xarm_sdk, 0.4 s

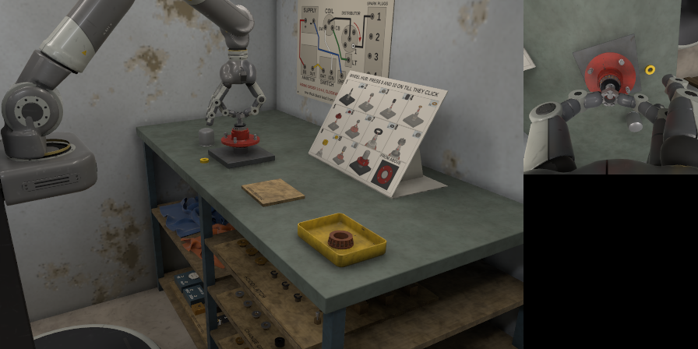R 652 128 141, 0 0 -100, -93 37 0, 21, tips 0 -25 157, 30 95 176, 0 20 160, -30 95 177. Base. Camera -48 -1168 484, 48 80 -35, 85 -52 -1
arm.set_servo_cartesian([651.6, 127.7, 140.8, 180.0, 0.0, -111.9])
arm.set_gripper_position(117)
arm.move_thumb(0.0, -24.8, 157.3)
arm.move_index(30.3, 94.6, 176.4)
arm.move_middle(0.0, 19.6, 159.7)
arm.move_ring(-30.3, 94.6, 176.6)
base.move(0.0, 0.0, 0.0)

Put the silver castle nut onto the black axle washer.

arm.set_servo_cartesian([651.8, 127.9, 123.4, 180.0, 0.0, -112.0])
arm.set_gripper_position(35)
arm.move_thumb(0.0, -17.3, 154.4)
arm.move_index(30.3, 95.1, 176.2)
arm.move_middle(0.0, 7.0, 154.0)
arm.move_ring(-30.3, 94.6, 176.5)
